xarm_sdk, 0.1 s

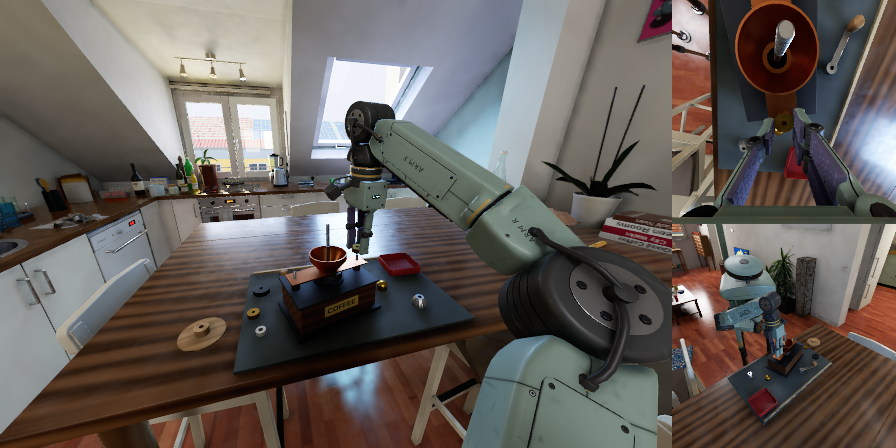R 709 72 148, 8 5 -100, 79 61 9, 23. Base. Head 13 19. Camera 247 21 352, 92 21 -32, 22 -97 0
arm.set_servo_cartesian([708.9, 71.5, 147.8, 174.7, 0.7, 127.7])
arm.set_gripper_position(161)
base.move(0.0, 0.0, 0.0)
head.move(12.9, 19.0)

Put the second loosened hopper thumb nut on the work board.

arm.set_servo_cartesian([716.1, 62.9, 157.8, 172.0, 0.8, 126.7])
arm.set_gripper_position(98)
base.move(0.0, 0.1, 0.0)
